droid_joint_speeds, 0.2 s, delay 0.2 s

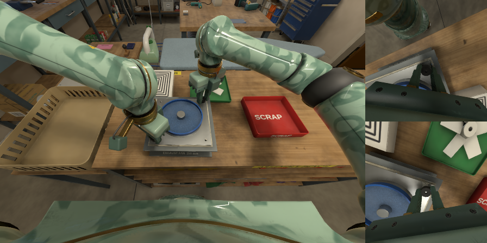R joints 88 23 -75 97 127 -128 -94, 490 -78 101, 0 0 -100, 52 -85 0, 23. L joints 124 27 -112 134 122 -80 88, 327 90 101, 0 0 -100, 59 81 0, 24. Torso joints 286. Base. Camera 157 0 448, 55 0 -84, 0 -100 0

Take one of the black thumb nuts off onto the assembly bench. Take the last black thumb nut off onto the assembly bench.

[-0.25, -0.11, 0.34, -0.02, 0.13, -0.54, -1.33, 1.00, 0.26, -0.12, -0.24, 0.00, 0.02, 0.33, 1.41, 1.00, 0.004, 0.000, 0.000, 0.00]
